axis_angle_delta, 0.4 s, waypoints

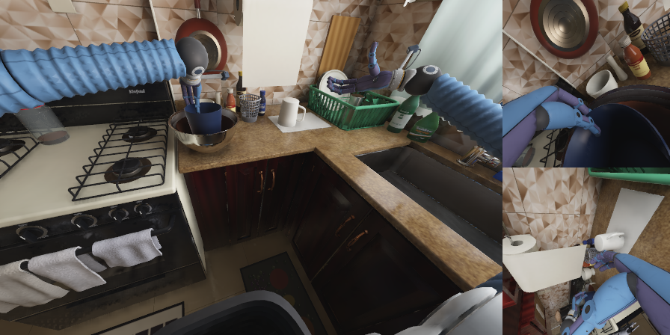R 669 -563 1207, 33 85 41, 70 6 -71, 116, tips 15 -45 127, 23 129 130, 6 129 130, -11 130 126. L 827 -45 1027, 17 1 -99, -97 -17 -17, 0, tips 15 -32 144, 21 -46 143, 5 -45 141, -10 -39 136. Camera 137 -26 1289, 72 -28 -64, -32 -95 5

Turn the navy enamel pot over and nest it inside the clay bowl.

right position: 0.0 0.0 -0.1; gripper: 11.6; thumb: 0.0 0.0 0.0; index: 0.0 0.0 0.0; middle: 0.0 0.0 0.0; ring: 0.0 -0.1 0.0
left position: -0.1 0.0 -2.9; rotation: -0.87 -0.49 0.02 0.1; thumb: 0.2 -3.2 -0.5; index: -0.3 2.1 -1.2; middle: 0.0 0.7 -0.4; ring: 0.0 0.2 -0.1
